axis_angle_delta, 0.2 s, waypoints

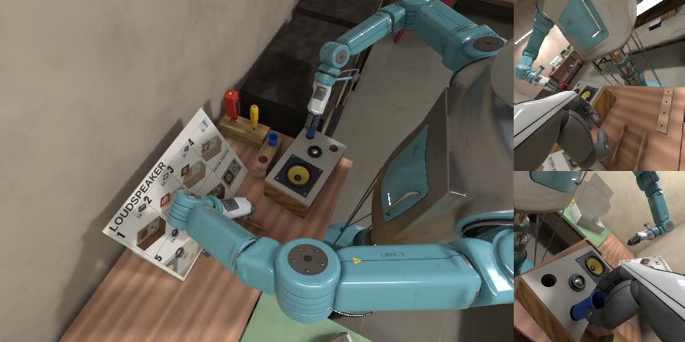R 377 -214 994, 1 1 -100, 16 99 1, 24, tips 16 26 124, 22 65 125, 4 65 125. L 501 201 1003, 0 0 -100, 63 78 0, 5, tips 17 -33 107, 18 -61 108, 6 -44 74. Base. Camera 378 436 1734, 15 -48 -87, -95 -30 0

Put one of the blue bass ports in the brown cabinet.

right position: -0.1 0.0 -0.7; rotation: 0.94 -0.35 0.00 1.6; gripper: 0.9; thumb: 0.1 1.2 -0.3; index: -0.1 -0.9 -0.3; middle: -0.1 -0.4 -0.1
left position: 0.0 0.0 0.0; gripper: 0.4; thumb: 0.1 0.0 0.0; index: 0.0 0.0 0.0; middle: 0.0 0.0 0.0
base: 0.0 0.0 0.0
